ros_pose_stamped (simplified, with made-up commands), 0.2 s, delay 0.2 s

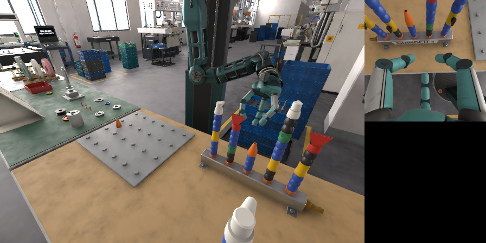R 264 312 145, 60 -12 -79, -57 -76 -32, 49, tips 0 -33 153, 29 16 153, -29 17 153. Base. Camera 815 308 438, -76 -38 -52, -45 89 -1
pose: {position: {x: 0.2637, y: 0.3119, z: 0.1450}, orientation: {x: -0.881, y: 0.344, z: -0.321, w: 0.056}}
gripper: {position: 0.0495}
thumb: {thumb_x: 0.0000, thumb_y: -0.0331, thumb_z: 0.1527}
index: {index_x: 0.0285, index_y: 0.0165, index_z: 0.1528}
middle: {middle_x: -0.0287, middle_y: 0.0166, middle_z: 0.1525}
base: {forward: 0.0000, left: 0.0000, turn_left: 0.000}

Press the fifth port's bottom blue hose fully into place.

pose: {position: {x: 0.2518, y: 0.3208, z: 0.1516}, orientation: {x: -0.885, y: 0.344, z: -0.309, w: 0.050}}
gripper: {position: 0.0500}
thumb: {thumb_x: 0.0000, thumb_y: -0.0336, thumb_z: 0.1531}
index: {index_x: 0.0291, index_y: 0.0165, index_z: 0.1528}
middle: {middle_x: -0.0293, middle_y: 0.0166, middle_z: 0.1525}
